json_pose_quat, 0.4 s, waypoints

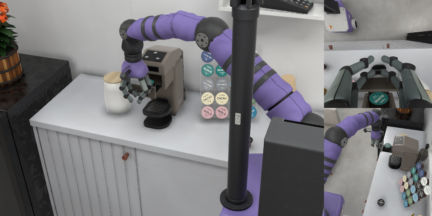R 272 601 215, 0 0 -100, 0 100 0, 15, tips 19 -16 146, 18 15 146, -18 15 146, -18 -15 146. Camera -993 -57 1069, 77 34 -54, 38 -92 -5
{"arm": {"position": [0.272, 0.601, 0.215], "rotation": [0.001, 0.000, -1.000, 0.001], "gripper": 0.015, "thumb": [0.019, -0.016, 0.146], "index": [0.018, 0.015, 0.146], "middle": [-0.018, 0.015, 0.146], "ring": [-0.018, -0.015, 0.146]}}

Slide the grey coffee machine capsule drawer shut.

{"arm": {"position": [0.311, 0.600, 0.214], "gripper": 0.017, "thumb": [0.019, -0.017, 0.146], "index": [0.018, 0.017, 0.147], "middle": [-0.018, 0.018, 0.147], "ring": [-0.018, -0.017, 0.147]}}
